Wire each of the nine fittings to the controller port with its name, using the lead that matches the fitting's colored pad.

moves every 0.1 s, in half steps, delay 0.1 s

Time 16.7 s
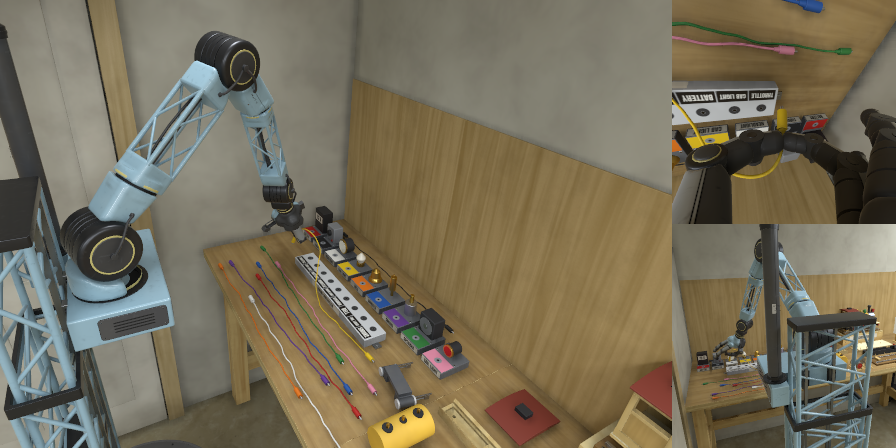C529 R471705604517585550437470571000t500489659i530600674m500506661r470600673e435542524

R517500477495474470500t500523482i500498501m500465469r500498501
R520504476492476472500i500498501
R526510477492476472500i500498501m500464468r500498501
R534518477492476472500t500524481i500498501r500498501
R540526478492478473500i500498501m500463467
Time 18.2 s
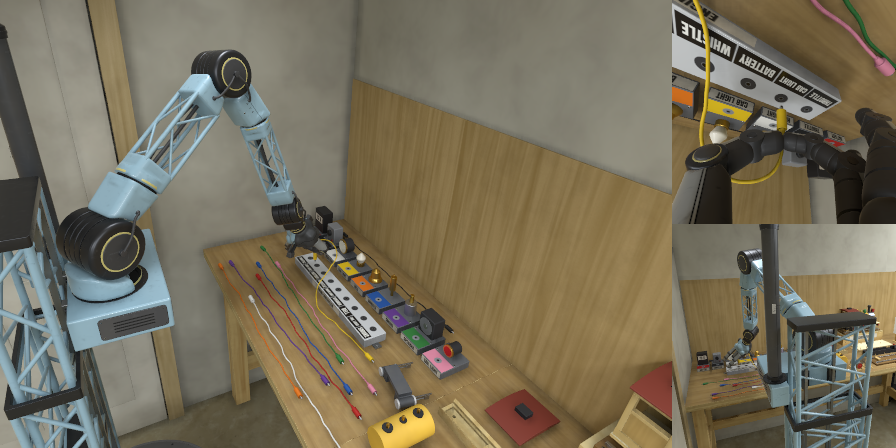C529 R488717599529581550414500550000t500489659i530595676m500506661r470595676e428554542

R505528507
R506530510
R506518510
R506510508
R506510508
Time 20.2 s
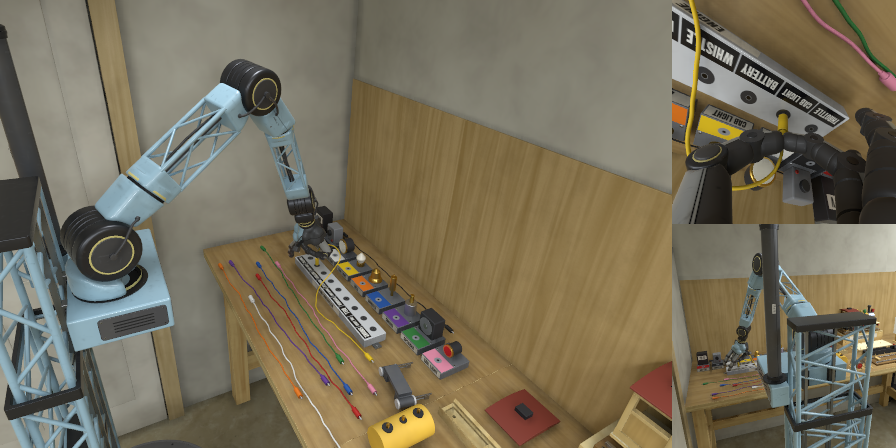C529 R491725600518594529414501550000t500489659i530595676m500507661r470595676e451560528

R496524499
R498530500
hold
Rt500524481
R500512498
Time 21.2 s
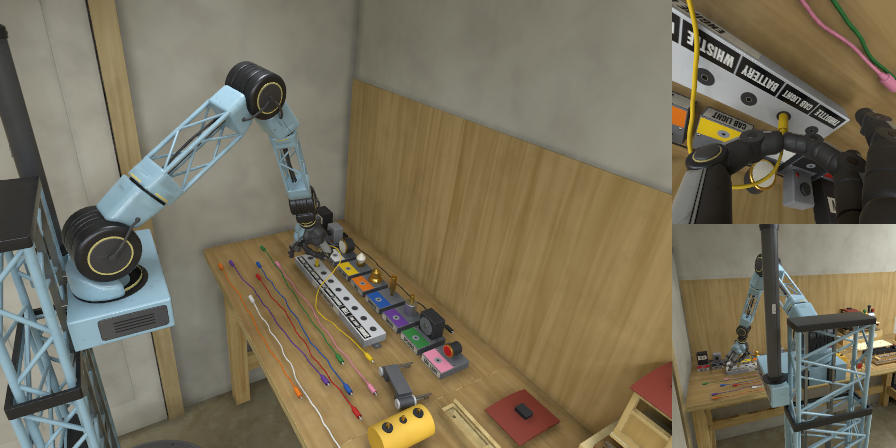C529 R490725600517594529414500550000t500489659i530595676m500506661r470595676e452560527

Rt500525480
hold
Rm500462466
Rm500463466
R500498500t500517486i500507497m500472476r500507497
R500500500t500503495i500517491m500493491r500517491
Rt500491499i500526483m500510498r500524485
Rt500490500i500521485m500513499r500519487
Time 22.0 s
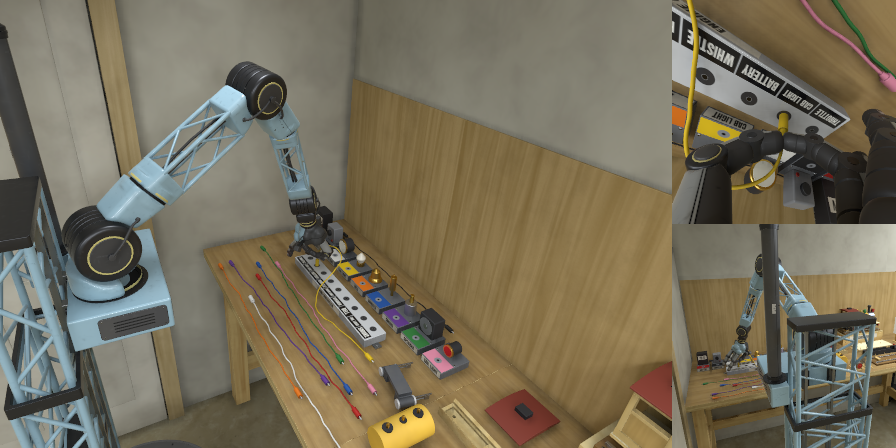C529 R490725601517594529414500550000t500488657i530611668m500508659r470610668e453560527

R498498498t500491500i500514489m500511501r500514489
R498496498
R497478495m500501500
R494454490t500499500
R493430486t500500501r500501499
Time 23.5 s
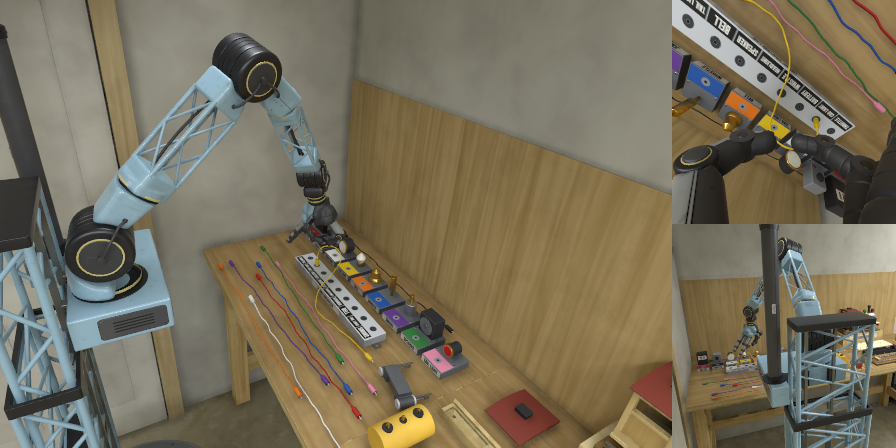C529 R501698573517598508409513540016t500479658i530625657m500518660r470625657e455543499

R545522420464482504500
R542522423464482506500
R542522425465484508500
R542522425467484511500
R544520426466484515500
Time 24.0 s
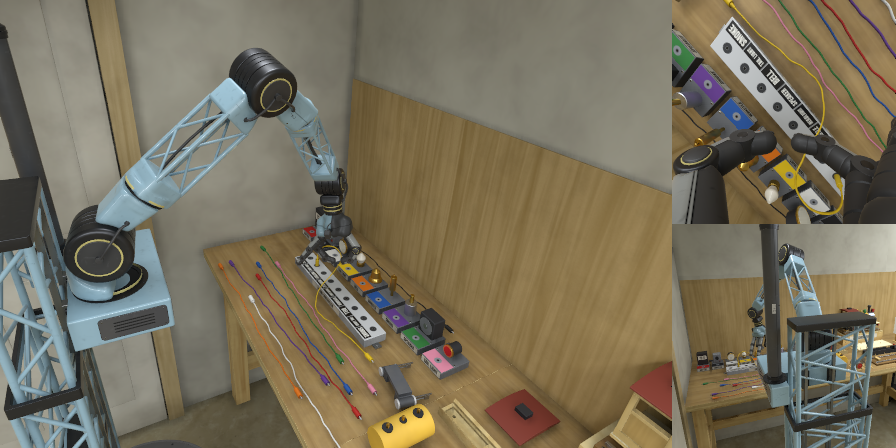C529 R512703553512598481404516521016t500479658i530625657m500518660r470625657e464551497

R543520428467484517500
R541522427467484517500
R542522423469486520500
R545522420470488522500
R550524415472490524500
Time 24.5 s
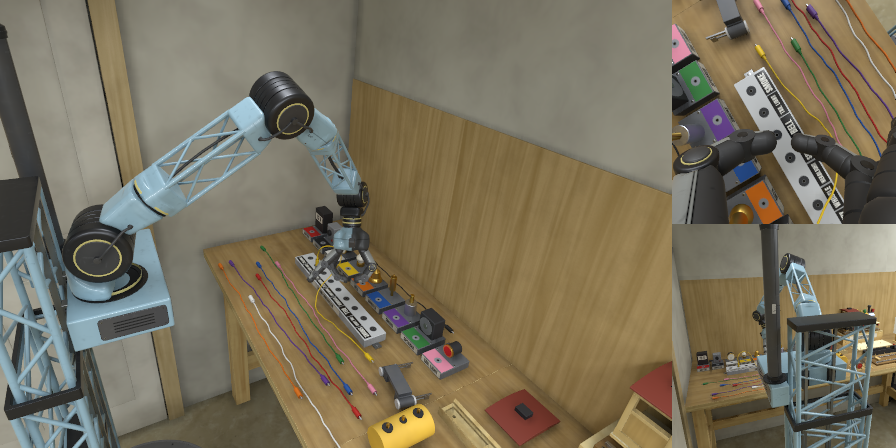C529 R522708533500590457400502505016t500479658i530625657m500518660r470625657e474564497

R551528411474492525500
R551530411476494523500
R549536413479498522500
R542540423484500517500
R535546438489502512500
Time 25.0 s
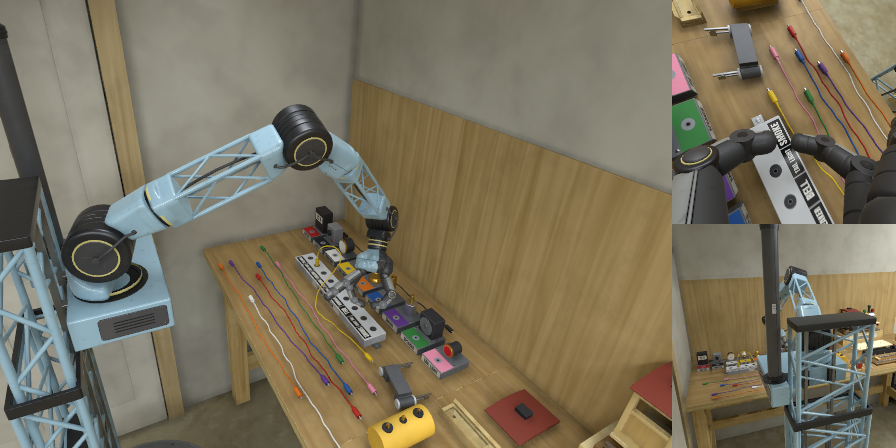C529 R534716511484579441402482502016t500479658i530625657m500518660r470625657e485581494

R523548460
R511550480498500502500
R501532494
R500512500
hold
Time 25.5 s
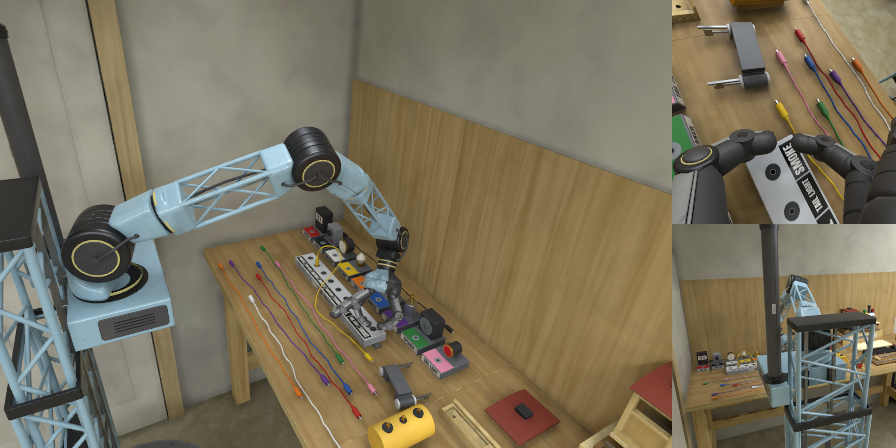C529 R537725505481577439402479504016t500479658i530625657m500518660r470625657e489590494

hold
hold
R487516485
R476534470e506504481
R472546463
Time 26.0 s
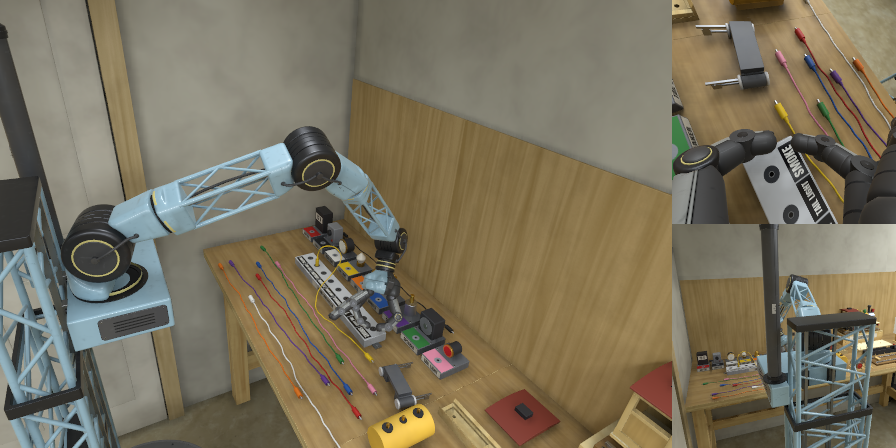C529 R535729503482577439402480503016t500479658i530625657m500518660r470625657e489590492

R475548468
R481546475
R487542485
R495534493502500500500
R498528498
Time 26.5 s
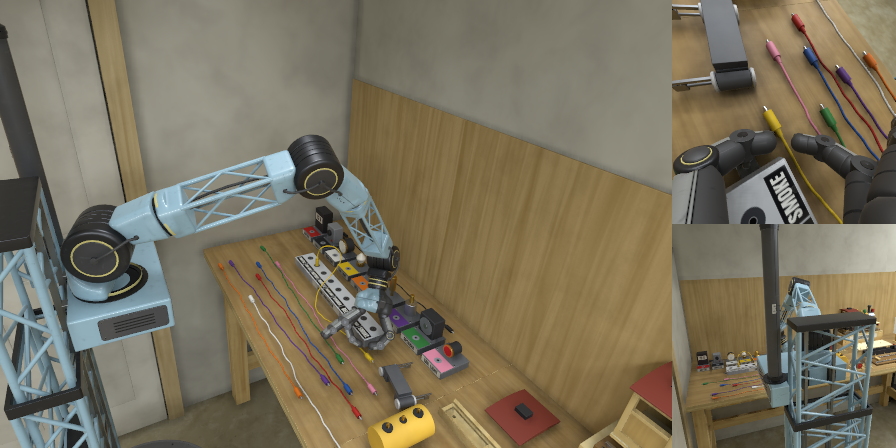C529 R531740497482577439402479503016t500479658i530625657m500518660r470625657e491595491

R500516500
hold
hold
Rt500500501m500499500
Rt500504501m500495500
hold
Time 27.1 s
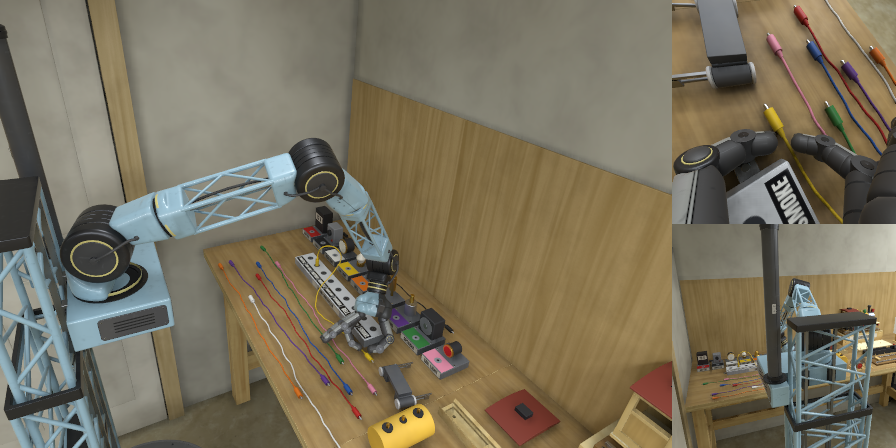C529 R531741497482578440402480503014t500481657i530625657m500518660r470625657e491596491

Rm500495500
Rt500504500m500495500
Rm500495500
Rt500504500m500495500
Rt500504500m500495500
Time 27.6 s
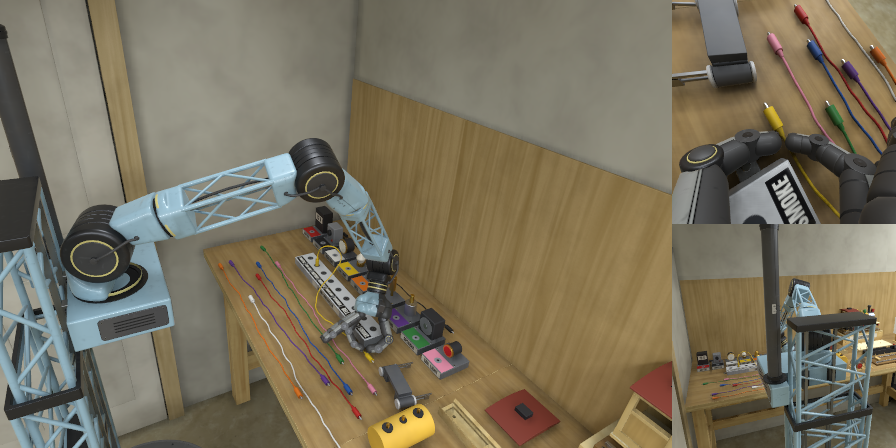C529 R531741497482578440402480503001t500486657i530625657m500510660r470625657e491596491

Rm500495500
Rt500504501m500494500
Rt500504500
Rt500504500m500495499
Rt500505500
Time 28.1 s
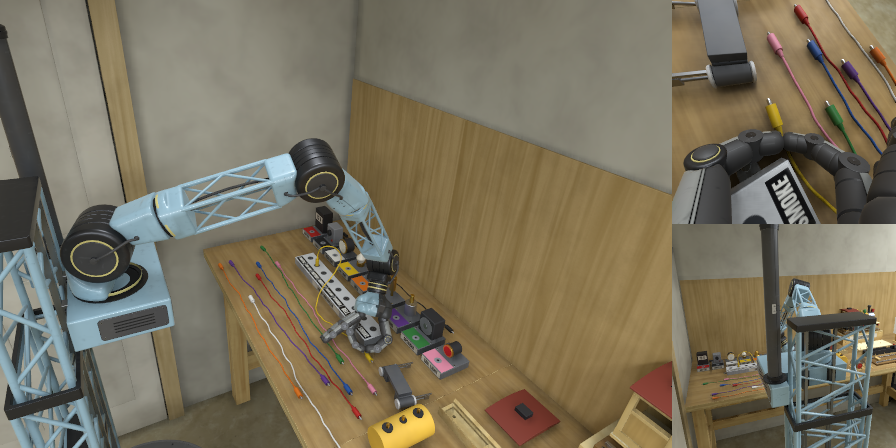C529 R531741497482578440402480503000t500488658i530625657m500507662r470625657e491596491

hold
Rt500500499m500497497
R496498499t500508494i500497503m500483489r500497503
R496492499t500517487i500493506m500470476r500495505
R498482500t500524481i500493506m500461464r500493506
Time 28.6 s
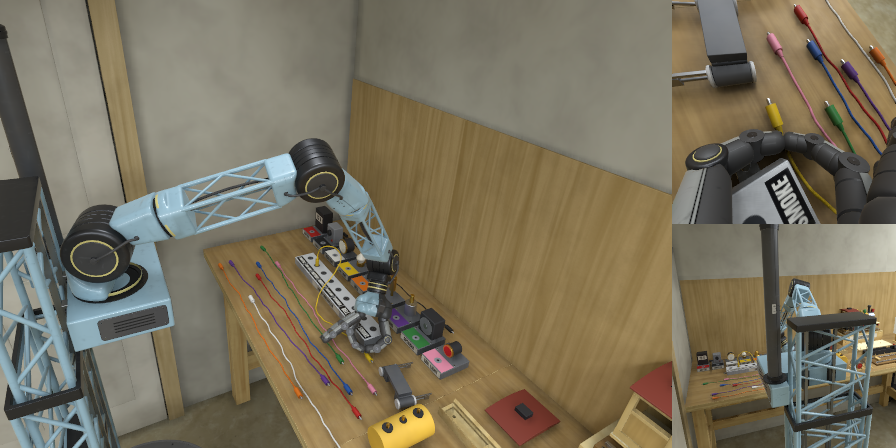C529 R531741497482578440402480503000t500489658i530624658m500507662r470623658e491595491

R500476500t500522484i500492506m500464469r500492506
R500468500t500519486i500492506m500468474r500492506
R500460500t500516489i500492506m500472479r500492506
R500444500t500513491i500492505m500477483r500492505
R500434500t500512492i500492505m500478485r500492505
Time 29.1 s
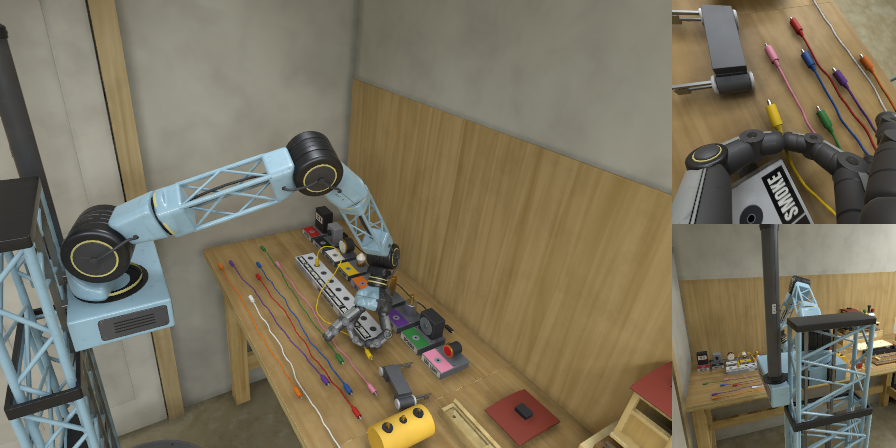C529 R531733497482578440402480503000t500489659i530611668m500506662r470612667e489588489

R500450500i500492505m500478484r500492505
R500478500i500492505r500492505
Ri500493504r500492505
Ri500497502r500495503
Ri500499500
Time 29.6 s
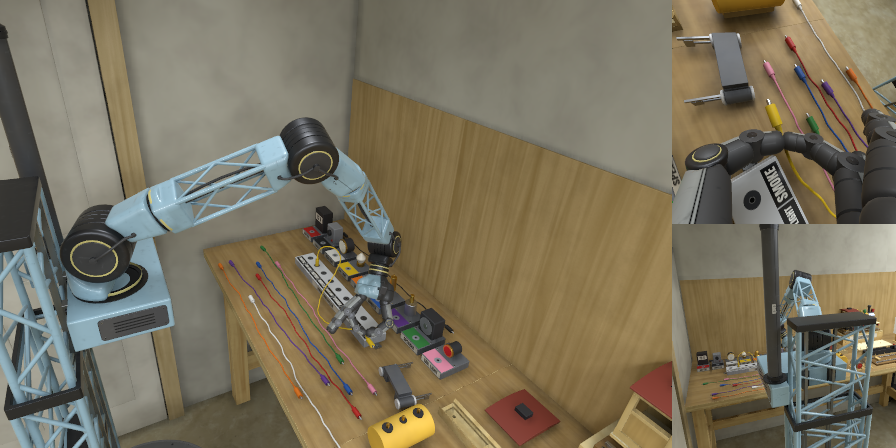C529 R531725497482577439402479503000t500489659i530600675m500506662r470600675e487584488

R500496502
R493478521503498497500r500500499
R485456546506498493500i500498501
R475452572514498483500t500514491i500497501m500476483r500499500
R472464588522500476500t500513492m500478484r500496501e461432510
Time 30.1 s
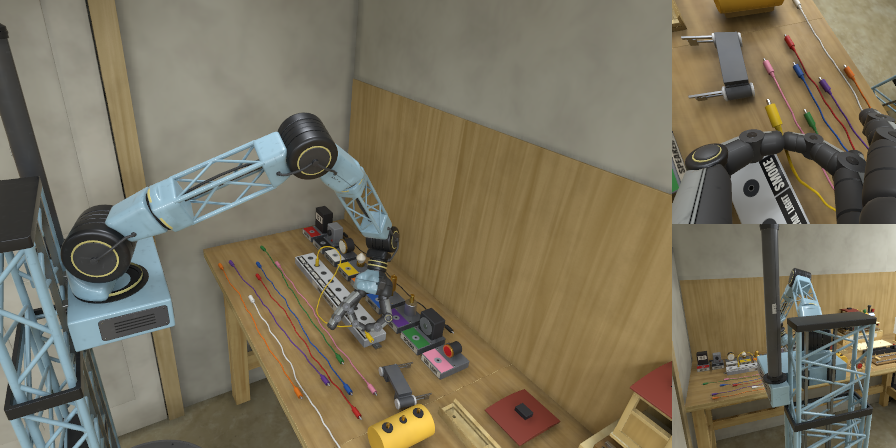C529 R529720503485580441401483502000t500489659i530599675m500506662r470598675e483576490

R472478588527502473500i500497501e463436502
R475482581529506474500t500515490m500474481r500498501
R479486573530508476500t500517488m500471477
R482486570532512477500t500519486m500468473
R483488564534514479500t500522484m500465470
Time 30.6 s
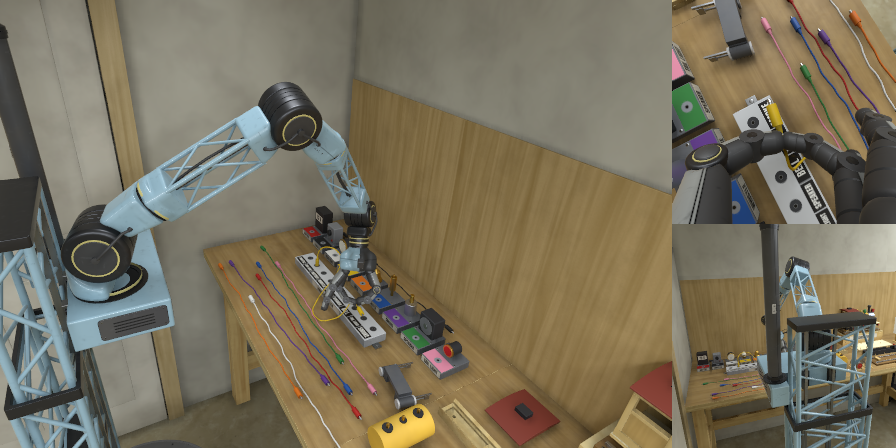C529 R523715524503592462400505504000t500489659i530595676m500506662r470595676e474562491

R484486560535514481500t500524482m500463466
R488486555535514483500t500525481m500462464
R488486553534516485500
R488488553534518485500
R488486551536518488500
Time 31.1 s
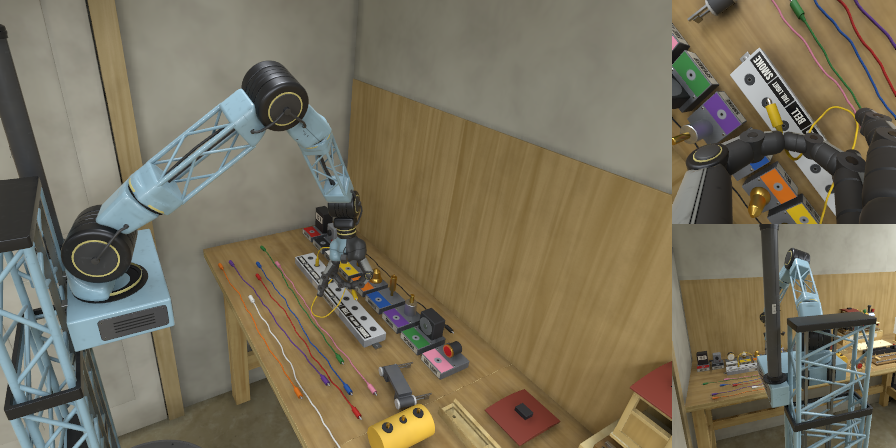C529 R520712540515598488404517522000t500490659i530595676m500507662r470595676e467552490

R487486548536518488500
R489486547535518490500
R487488548535518492500
R489488547534518493500
R488488544534518493500
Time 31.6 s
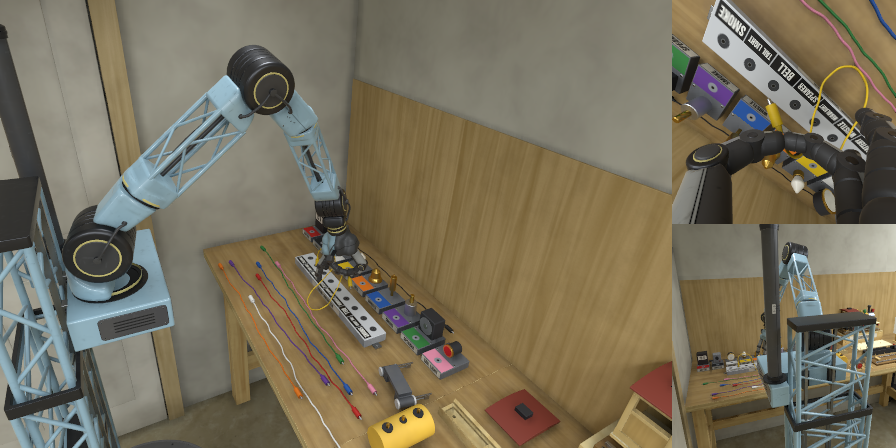C529 R517709553525596514411517543000t500490659i530595676m500507662r470595676e459545495

R488488542534518495500
R488490544534516495500
R488490544536518496500m500461463e454496567
R487488548535518498500e464500557
R487488548535518498500e477506546
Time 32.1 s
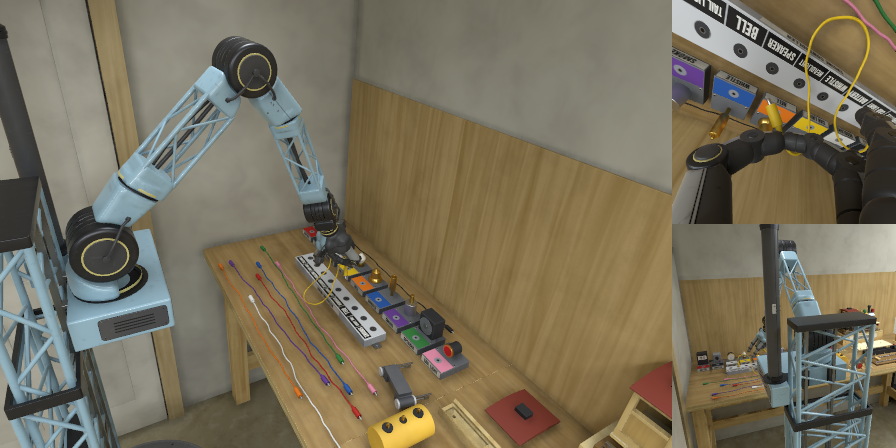C529 R514706565533587538420504560000t500490659i530595676m500507662r470595676e448543509

R488492551537516500500e487512538
R488494555537516500500e497518530
R486498560539514501500
R485502564539512501500
R489514573538510503500
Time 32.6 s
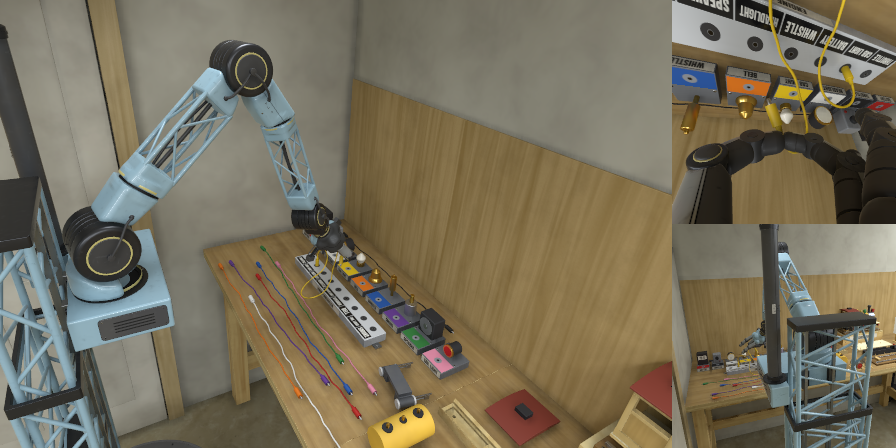C529 R511704580539571558429483569000t500490659i530595676m500507662r470595676e448548517

R498528582536510502500
R510542572526506502500
R522550558515502499500
R528548537
R526544522
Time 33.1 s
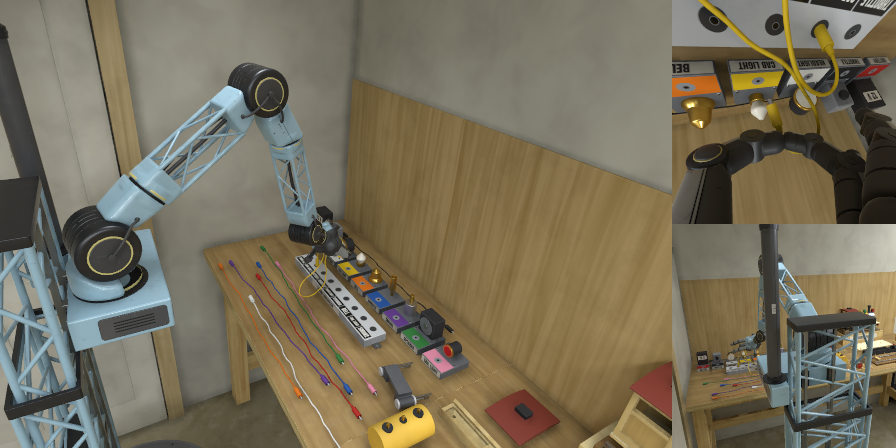C529 R513712597542558570434466567000t500490659i530595676m500507662r470595676e456563526

R518530510
Ri500499500m500461464r500499500
R502502500t500522483i500498501m500464468
R500498500t500519486i500496502m500468473r500496502
Rt500516488i500493503m500472478r500493503
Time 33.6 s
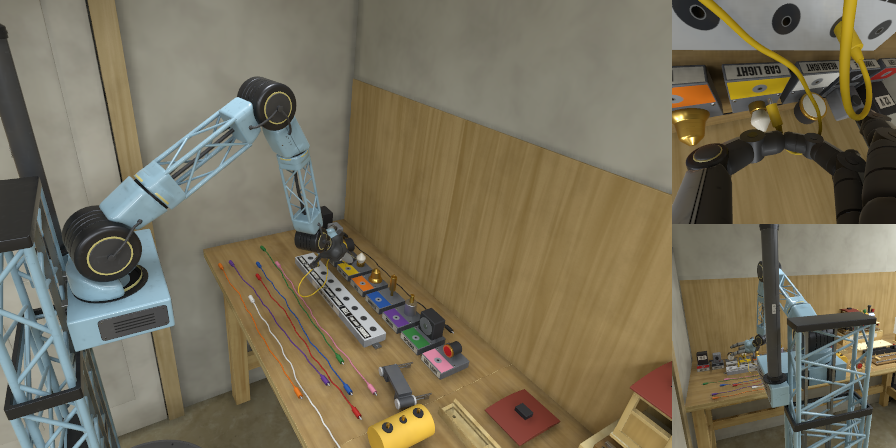C529 R516717599542557570434467567000t500490659i530594676m500507663r470594676e459567528

Rt500513491i500495502m500477483r500494502
R500504498i500499500m500477484r500499500
R506518491i500503499r500503499
R511528488i500504498r500505498
R513526495i500504498
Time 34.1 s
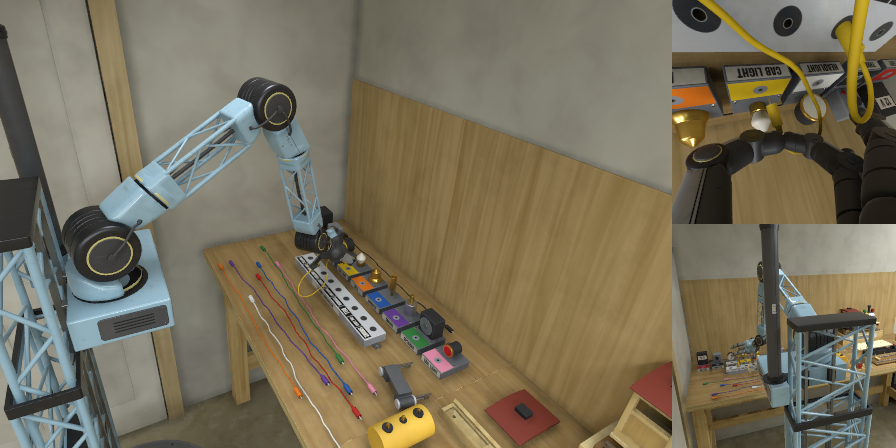C529 R517719599542557570433467567000t500489659i530591678m500507663r470591678e460570528

R511516507r500503499
R511512513
R510512510
R502514498
R494510490
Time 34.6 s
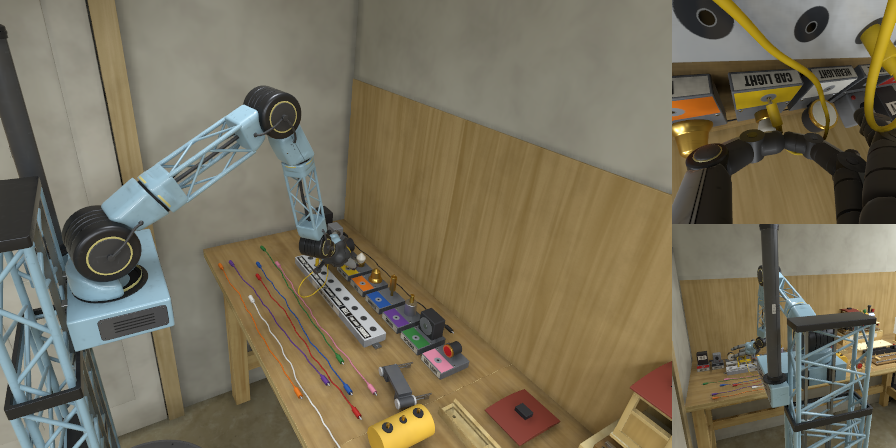C529 R520724600542558570433467567000t500489659i530594676m500507663r470594677e462574529

R492506490i500501500m500477483
Rt500515489m500473479
R498506500t500518487m500470476
Rt500520485m500467472
Rt500523482m500463467
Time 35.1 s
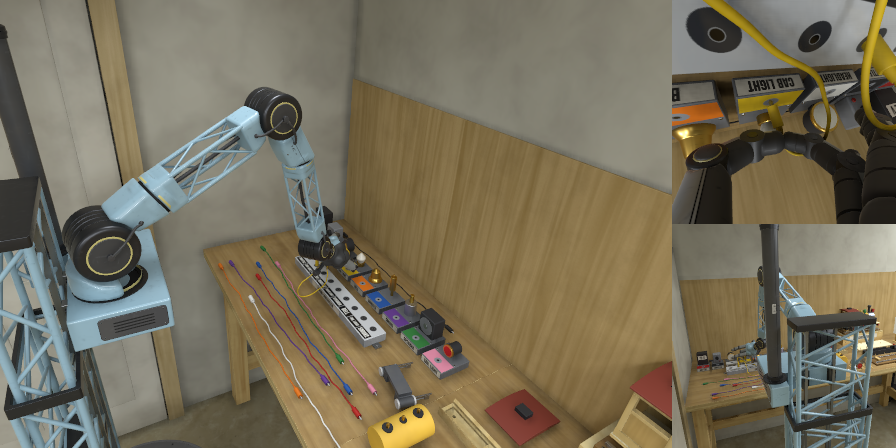C529 R519724599542557571433467567000t500489659i530595676m500507663r470594677e462574529

Rt500524481m500461464
R500506500497500503500m500461463
R498504500487500513500
R498502498476500523500
R498502498471500528500
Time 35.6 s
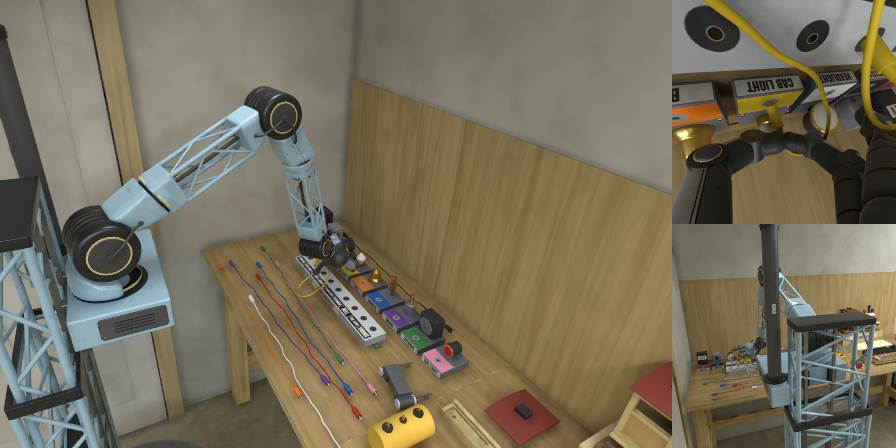C529 R519724599539563567435467568000t500490659i530595676m500507662r470594677e462570526

R501502496473500529500
R503510497481500518500
R503516495
R498526500
R496530499t500522483m500463468r500501499
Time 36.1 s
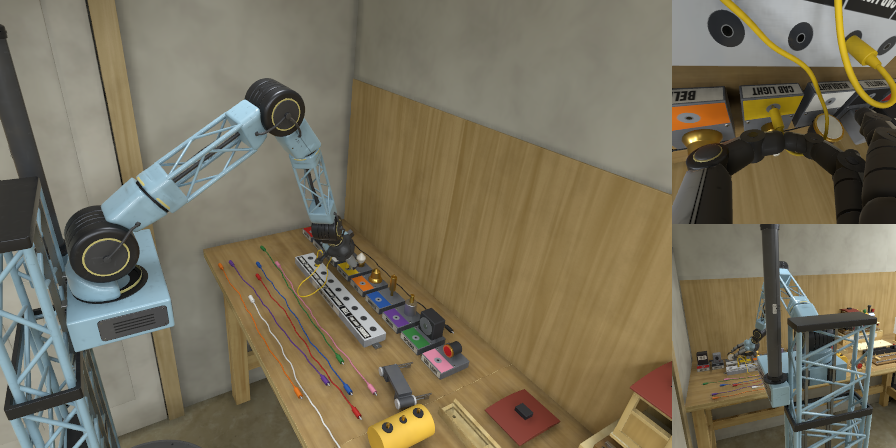C529 R519724598529577557440468573000t500490658i530595676m500507662r470594677e465568520

R497530497t500520485i500502499m500465471r500502499
R497526495t500518488i500503498m500468475r500504498
R502496502t500517488i500505498m500469476r500505498
R500474498t500518488i500504498m500468475
R500474498t500518487i500503499m500468474r500503499
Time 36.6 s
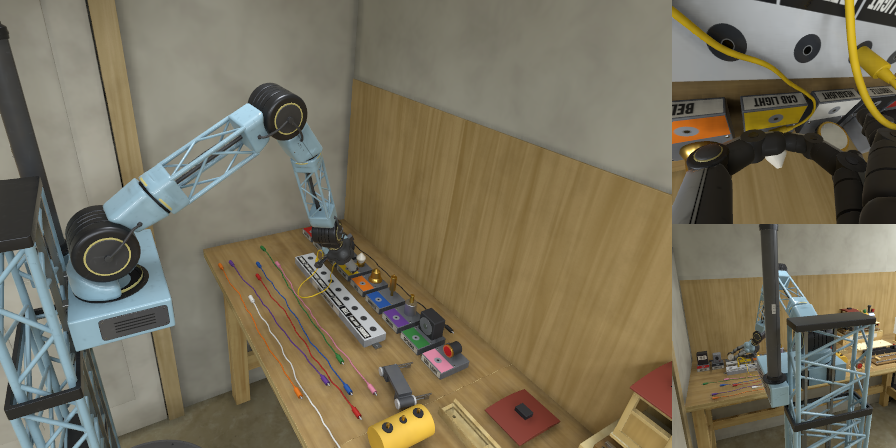C529 R519727598528577557440468573000t500491657i530599674m500506662r470598675e465569520

R500484500t500501500i500510494m500499498r500510494
R498490502i500515491r500515491
Rt500504498i500516490m500494494r500516490
Rt500512492i500494504m500479485r500494503
Ri500492505r500492505
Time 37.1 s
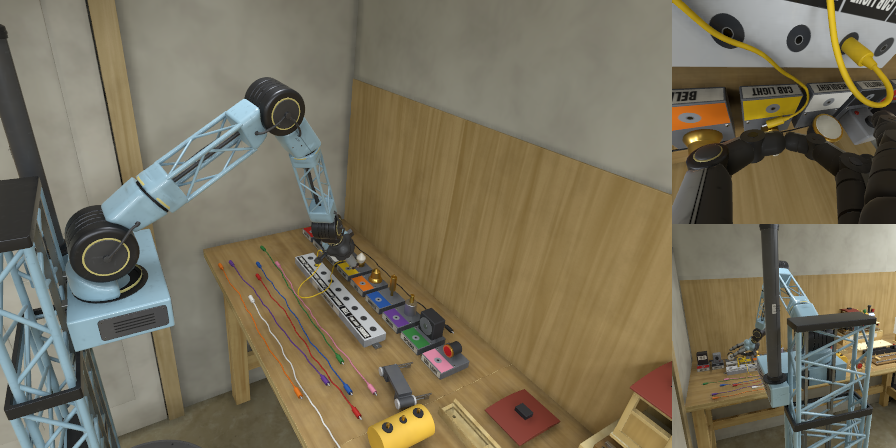C529 R519724598528577557440468573000t500490658i530615665m500508661r470615665e465567519

Rt500508495m500484489
Rt500504497i500492505m500490493r500492505
Rt500500499i500492504m500496496r500492505
Rt500498500i500491504m500499498r500491504
R498494500i500498501m500499498r500497501
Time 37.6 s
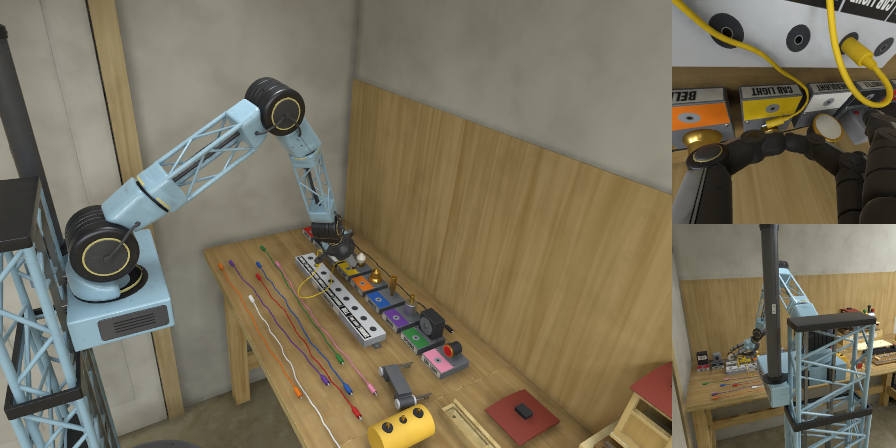C529 R519724598528577557440468573000t500490657i530599675m500508661r470600675e465567519

R493466496t500496500i500509495m500502499r500508496
R487440493498498500500t500491501i500517490m500508500r500519489
R487434493490490491500t500488501i500521486m500512500r500519488
R491450496481484485500t500491501i500516489m500510501r500514490
R495466505473478482500t500495500i500513490m500505500r500512490
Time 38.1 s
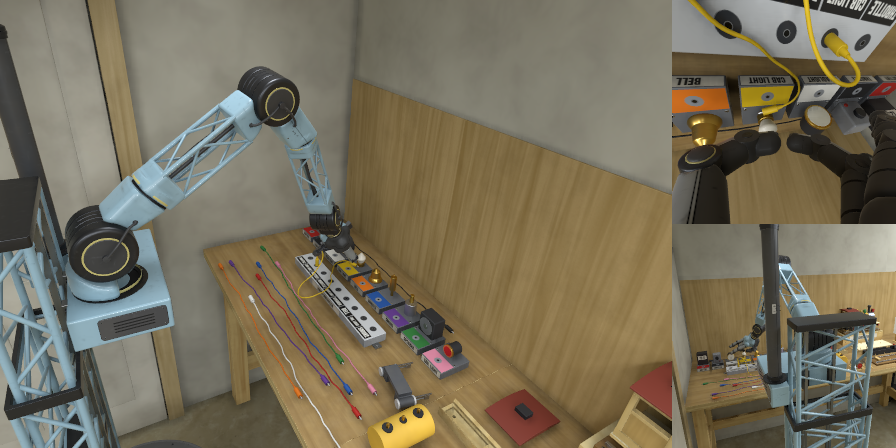C529 R517713597529579555436473572014t500480658i530615665m500517660r470614665e458557517

R496474507471478481500t500499500m500501500r500509493
R499478504471476483500m500499500
R501478506473476484500m500499500
R503482505473476486500t500501500
R500482508472476487500m500499500
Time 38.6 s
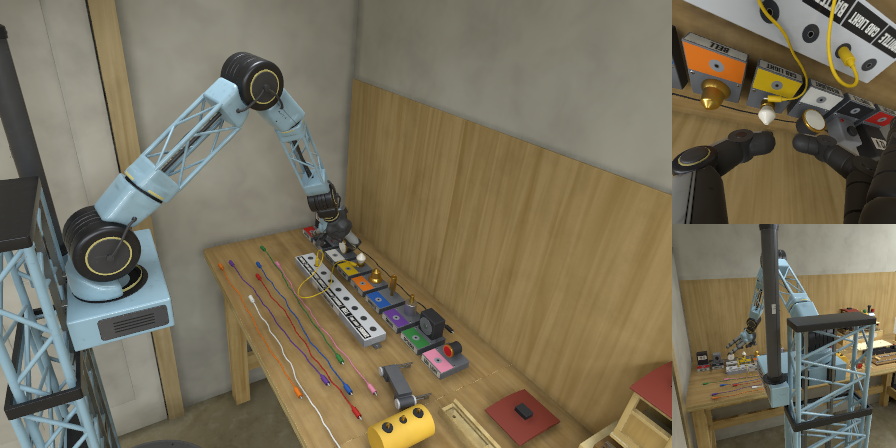C529 R516707598531586541420500560018t500478658i530624657m500520660r470624657e451552520

R502482511472474487500
R504484511472474489500t500501500m500499500
R503486513471474491500
R505488513471474493500
R505492515472472496500
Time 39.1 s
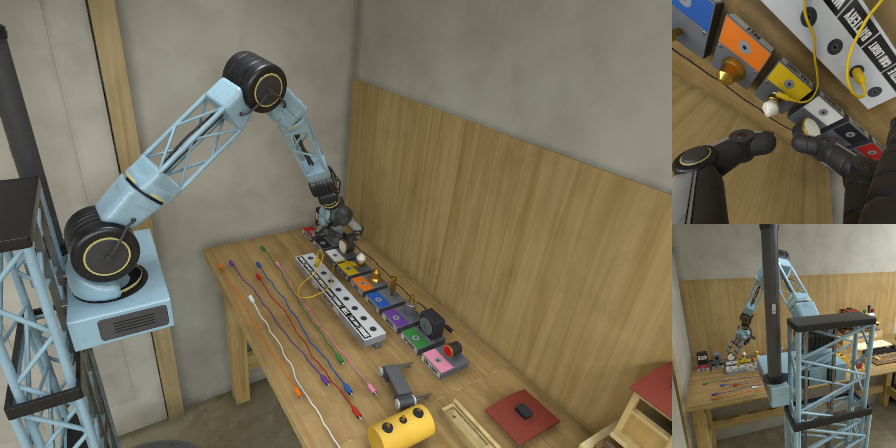C529 R517703600532591526409521537016t500479658i530624657m500519660r470625657e456554516

R504494517474470496500
R504496517474470498500
R504500517473470500500
R506504518472472504500
R507508516474472506500
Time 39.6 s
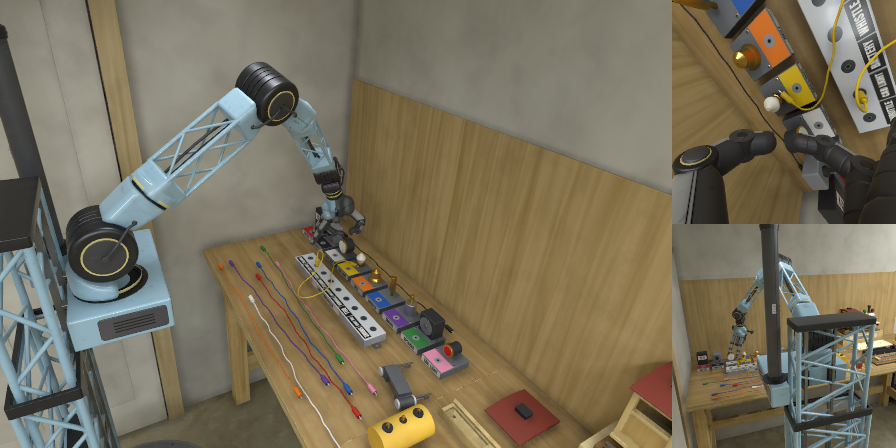C529 R518702604528595512404528506016t500479658i530624657m500518660r470625657e463562516

R505510515476470507500
R503512513477470509500
R504516511477470511500
R504518511478470514500
R504520509480468514500
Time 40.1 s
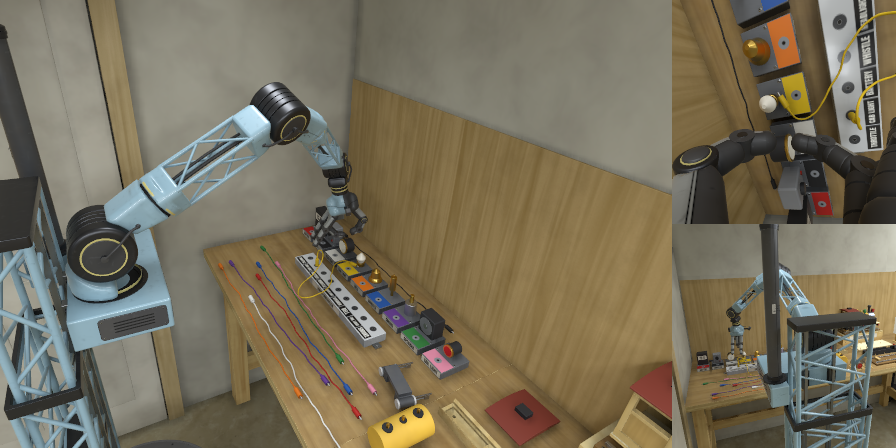C529 R519705607519598497405518475016t500479658i530624657m500518660r470625657e470576519

R502518509482468516500
R502520509484470517500
R502524509485470519500
R503526507487468520500
R503530505487470520500
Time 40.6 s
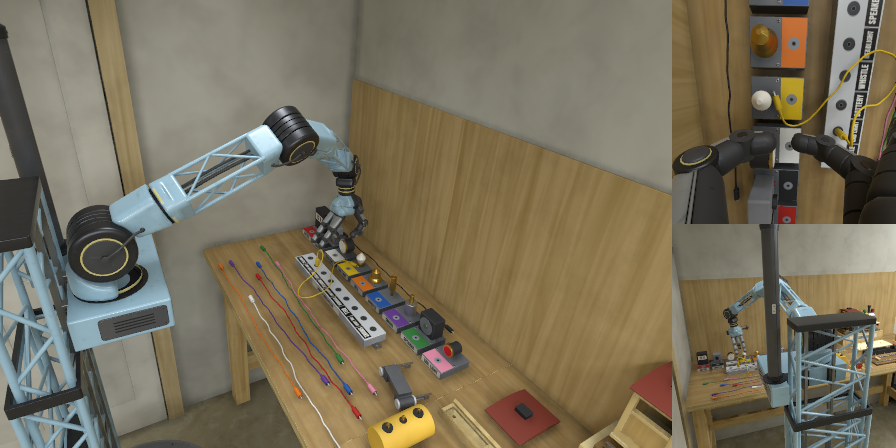C529 R519711609506599486415498448016t500479658i530625657m500518660r470625657e475591524

R503538505490474518500
R503548507492478517500
R503556505
R502552502
R500532500
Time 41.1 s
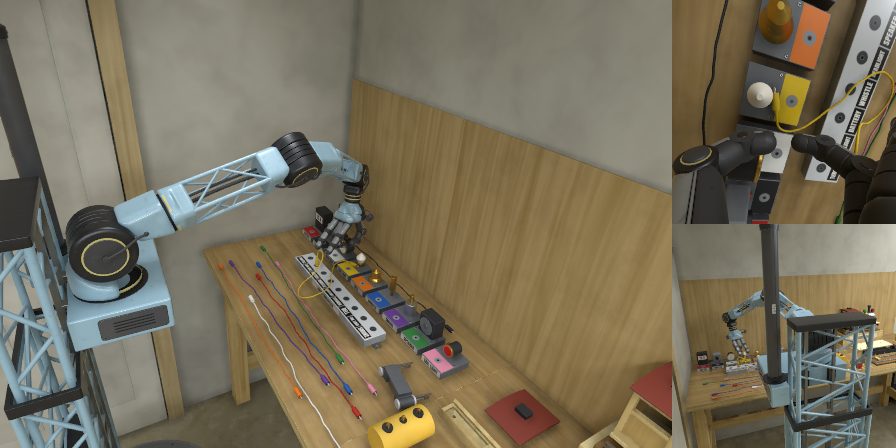C529 R519722611495598480427483434016t500479658i530625657m500518660r470625657e476607530

hold
hold
hold
R500502500
R500518500502504500500
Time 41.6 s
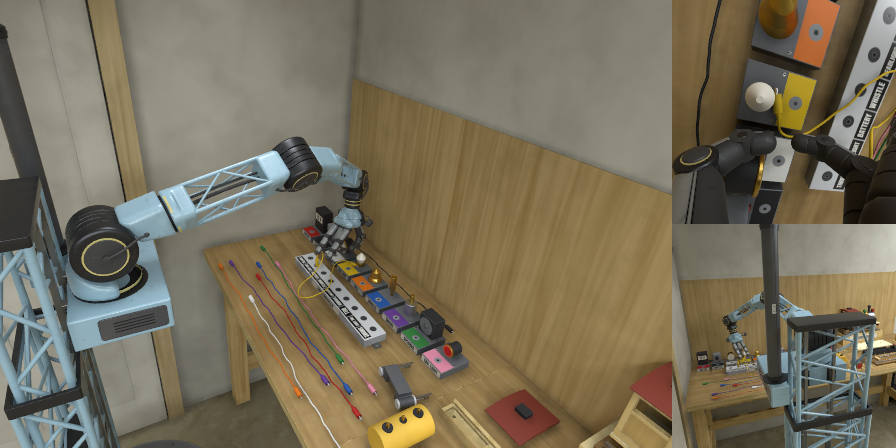C529 R519725611496598480426484434016t500479658i530625657m500518660r470625657e476608530

R502534498502508500500
R504542499500510500500
R502538500
R498534502
R498526500
